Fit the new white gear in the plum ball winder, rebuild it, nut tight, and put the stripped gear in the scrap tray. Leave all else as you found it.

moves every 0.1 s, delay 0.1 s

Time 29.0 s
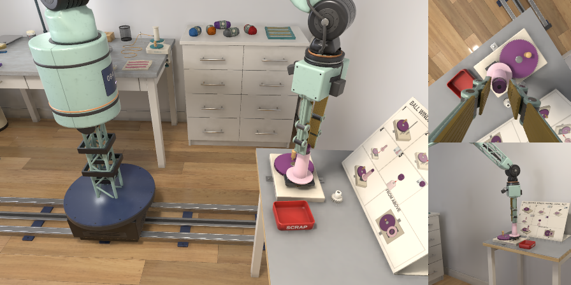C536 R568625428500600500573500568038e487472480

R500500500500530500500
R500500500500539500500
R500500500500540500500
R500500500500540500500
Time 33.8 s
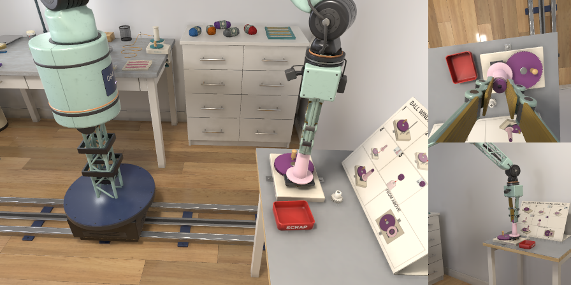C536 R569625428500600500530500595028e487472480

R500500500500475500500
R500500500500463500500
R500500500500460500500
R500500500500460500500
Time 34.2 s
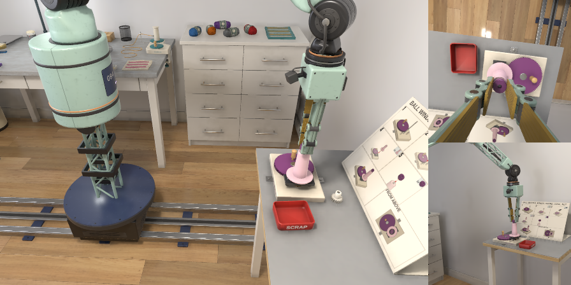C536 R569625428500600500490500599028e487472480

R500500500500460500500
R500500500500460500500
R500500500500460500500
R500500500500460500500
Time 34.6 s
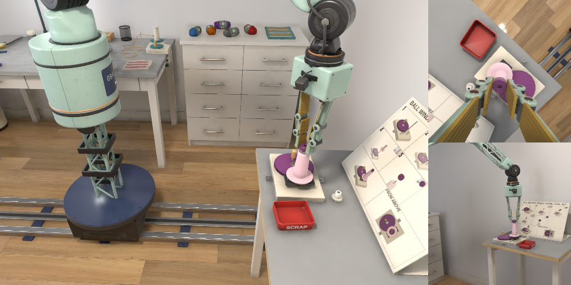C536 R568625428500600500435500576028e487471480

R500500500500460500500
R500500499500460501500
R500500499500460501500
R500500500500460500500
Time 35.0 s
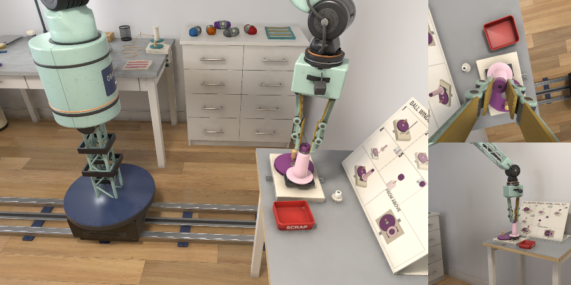C536 R568625428500600500403500525028e487472480

R500500500500460500500
R500500500500460500500
R500500499500460500500
R501500499499460500500
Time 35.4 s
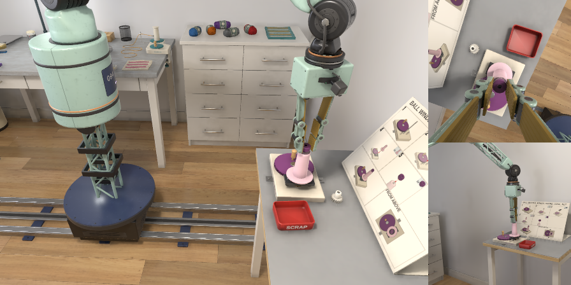C536 R568625428500600500404500472028e487472480

R501500500499460500500
R501500500500460500500
R501500500500460500500
R501500499499460500500
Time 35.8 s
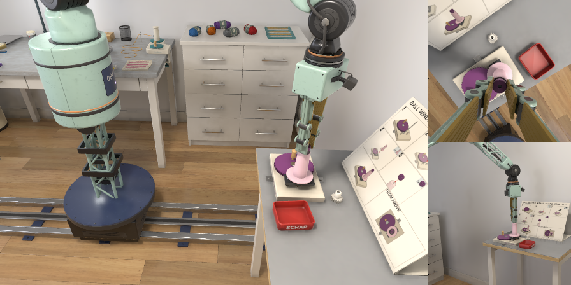C536 R568625428500600501437500422028e487472480

R501500500499460499500
R501500500500460499500
R501500500500460500500
R501500500500460500500
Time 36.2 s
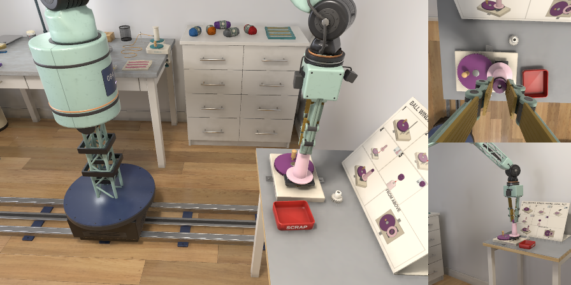C536 R568625428500600500493500400028e487472480

R501500500500460499500
R501500500500460499500
R501500500500460500500
R501500500499460500500
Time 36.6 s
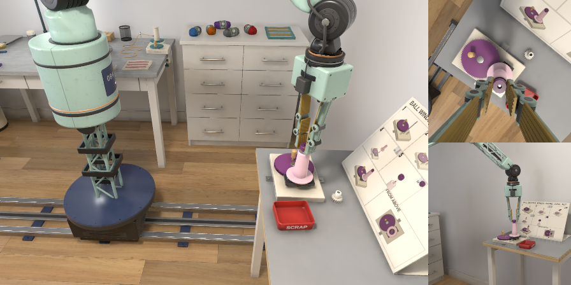C536 R568625428500600500551500414028e487472479

R501500500500460499500
R501500501500460500500
R501500501500460499500
R500500501500460499500
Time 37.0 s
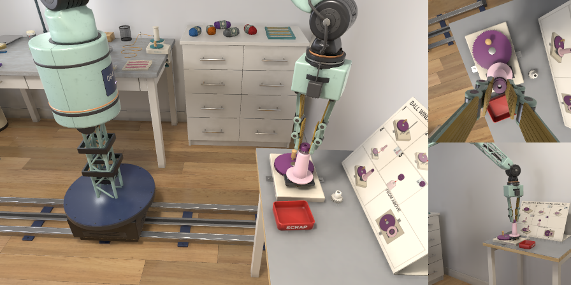C536 R568625428500600500594500466028e487472480

R500500500500460500500
R500500501500460500500
R500500501500460500500
R500500501500460499500
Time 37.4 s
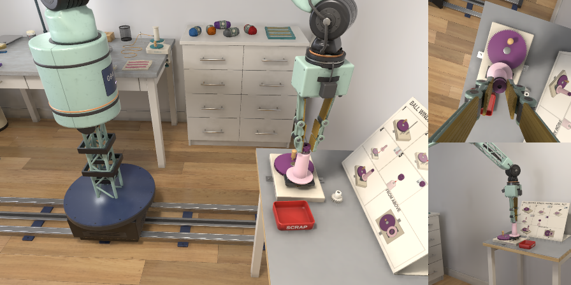C536 R568625428500600500597500526028e487472480

R500500501500461500510
R500500500501472500500
R500500500501488500500
hold
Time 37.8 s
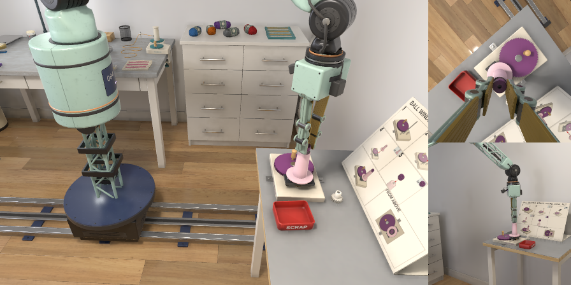C536 R569624428500600500573500568034e487472480

hold
R500500500500513500500
R500500500500529500500
R500500500500538500500
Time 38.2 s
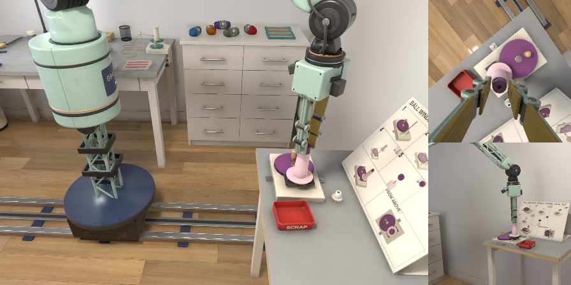C536 R569624428500600500582500558038e487472480

R500500500500540500500
R500500500500540500500
R500500500500540500500
R500500500500539500500
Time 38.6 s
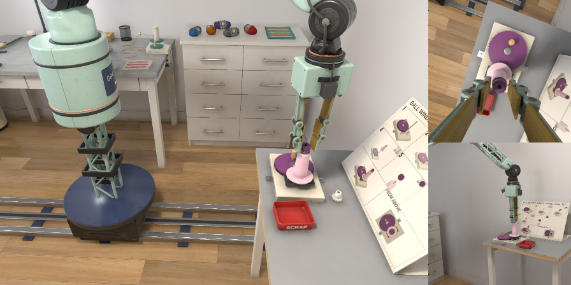C536 R568625428500600500600500501038e487472480

R500500500500539500500
R500500500500540500500
R500500500500540500500
R500500500500539500500
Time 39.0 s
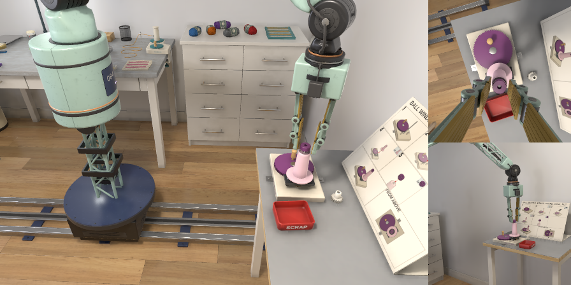C536 R568625428500600500583500444038e487471480

R500500500500539500500
R500500500500540500500
R500500500500540500500
R500500500500540500500
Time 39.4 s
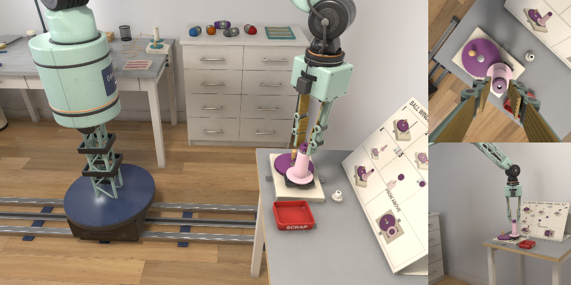C536 R568625428500600500544500410038e487471480

R500500500500539500500
R500500500500539500500
R500500500500539500500
R500500500501540500500
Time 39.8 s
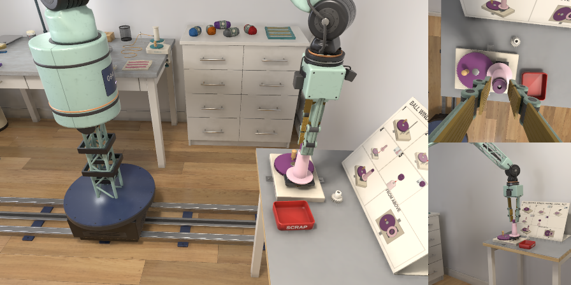C536 R568625428500600500485500401038e487471480

R500500500501540500500
R500500500500539500500
R500500500500539500500
R500500500500540500500
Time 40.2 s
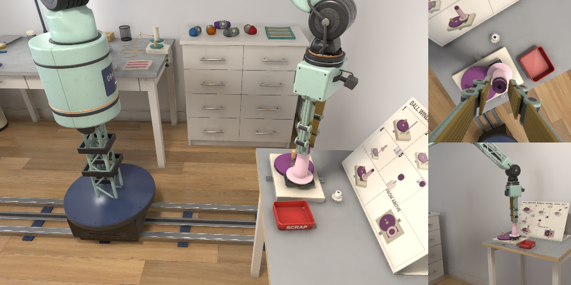C536 R568625428500600500431500427038e487472480

R500500500500540500500
R500500500500540500500
R500500500500539500500
R500500500500539500500
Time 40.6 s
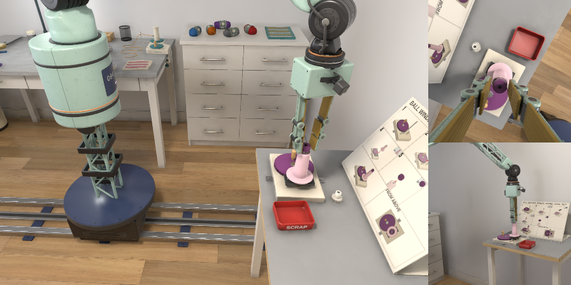C536 R568625428500600500401500487038e487472480

R500500500500539500500
R500500500500540500500
R500500500500540500500
R500500500500539500500
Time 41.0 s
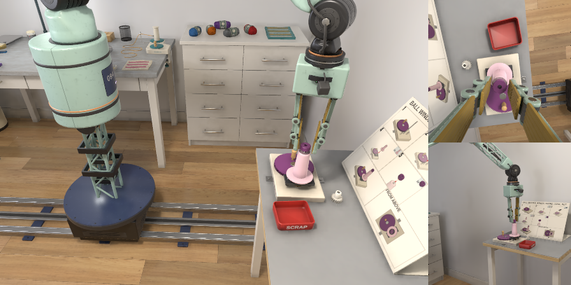C536 R568625428500600500411500546038e487472480

R500500500500530500500
R500500500500515500500
hold
hold
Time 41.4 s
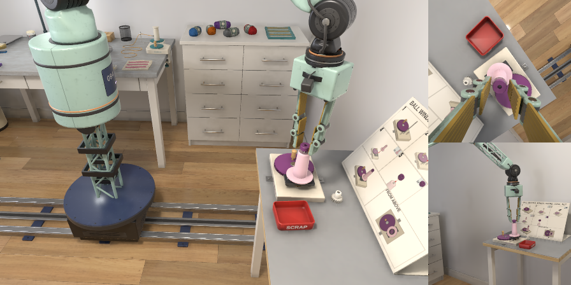C536 R568625428500600500433500574038e487472480

R500500500500499500462
hold
hold
hold
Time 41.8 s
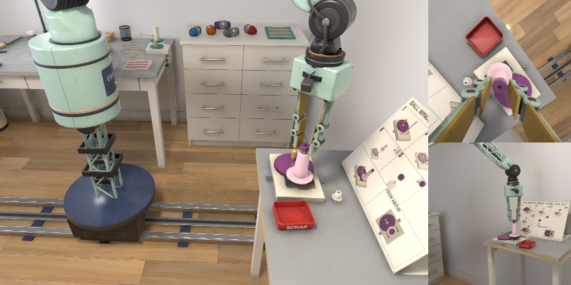C536 R568625428500600500432500573029e487472480

hold
hold
R500500500500497500500
R500500500500483500500
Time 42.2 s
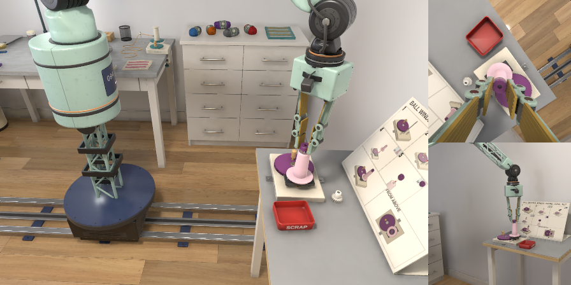C536 R568625428500600500432500573028e487472480

R500500500500468500500
R500499500500461500500
R500499500500460500500
R500499500500460500500
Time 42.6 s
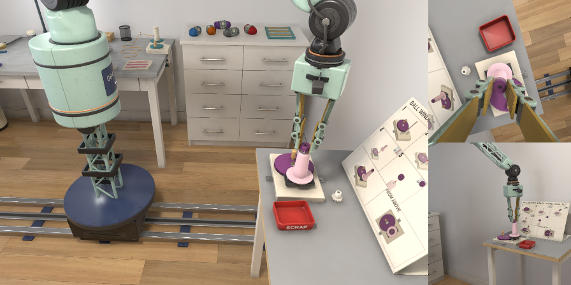C536 R568625428500600500406500534028e487472480

R500499500500460500500
R500499500500460500500
R500499500500460500500
R500499500500460500500
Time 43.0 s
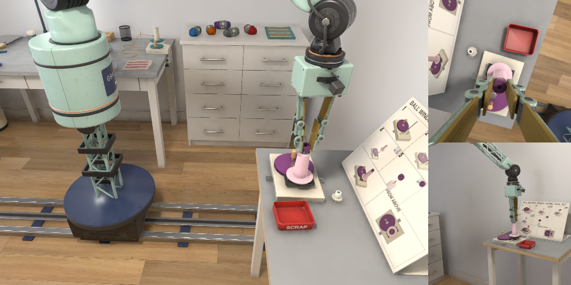C536 R568625428500600500403500474028e487472480

R500499500500460500500
R500498500500459500500
R500498500500459500500
R500498500500460500500
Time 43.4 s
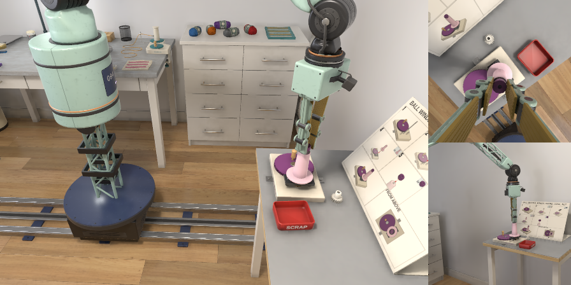C536 R568624428500600500436500423028e487471480

R500498500500460500500
R500498500500460500500
R500498500500460500500
R500498500500460500500
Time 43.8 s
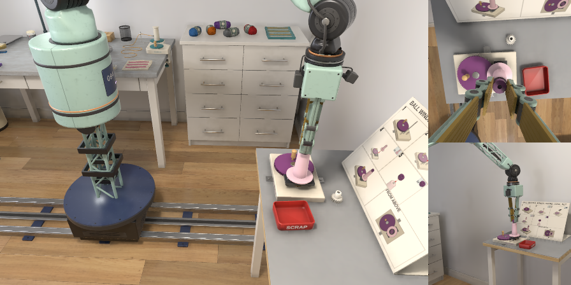C536 R568624428500600500484500401028e487471480

R500498500500460500500
R500497500500460500500
R500497500500460500500
R500497500500460500500
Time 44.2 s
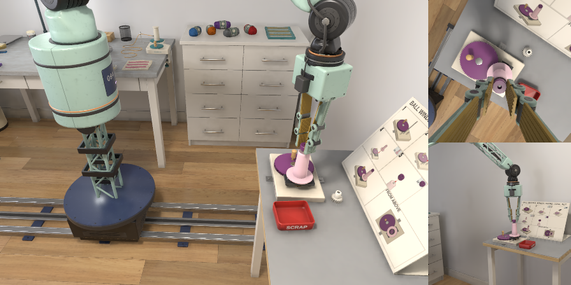C536 R568624428500600500544500410028e487471480

R500497500500460500500
R500497500500460500500
R500497500500460500500
R500500500500472500500
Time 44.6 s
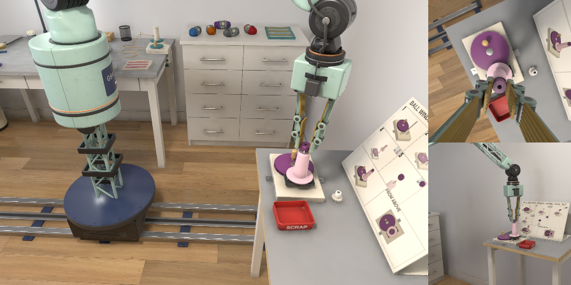C536 R568623428500600500591500458028e487471480

R500501500500488500500
hold
hold
R500497500
